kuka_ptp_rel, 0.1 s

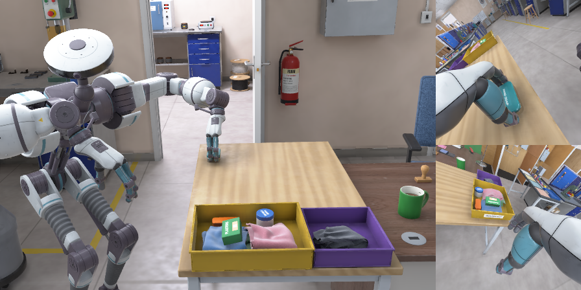R joints 150 70 -97 134 77 -70 61, 616 -206 185, -1 10 -99, 99 16 0, 101, tips 21 -2 153, 30 118 155, 6 119 155. L joints 138 118 -103 134 109 -59 -42, 411 450 26, 3 -4 -100, -63 78 -5, 85, tips 21 -6 153, 30 -112 155, 6 -113 155. Torso joints 272. Base. Camera 1587 -842 757, -62 70 -37, 76 65 -3

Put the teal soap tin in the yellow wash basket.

R: GRIP(100.7)
L: PTP_REL {A1 0.02, A2 -0.20, A3 1.31, A4 0.06, A5 0.61, A6 -0.80, A7 0.65}
L: GRIP(70.7)
